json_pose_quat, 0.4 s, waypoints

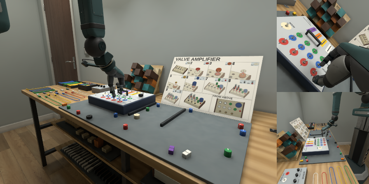R 515 -153 104, 4 -1 -100, 94 -35 4, 18, tips 15 24 125, 15 70 126, 7 43 74. Base. Camera -104 -406 266, 94 23 -23, 24 -97 -1
{"arm": {"position": [0.515, -0.153, 0.104], "rotation": [0.018, 0.821, 0.571, 0.012], "gripper": 0.018, "thumb": [0.015, 0.024, 0.125], "index": [0.015, 0.070, 0.126], "middle": [0.007, 0.043, 0.074]}, "base": [0.000, 0.000, 0.000]}

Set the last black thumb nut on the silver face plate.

{"arm": {"position": [0.415, -0.061, 0.065], "rotation": [0.016, 0.779, 0.627, 0.013]}}
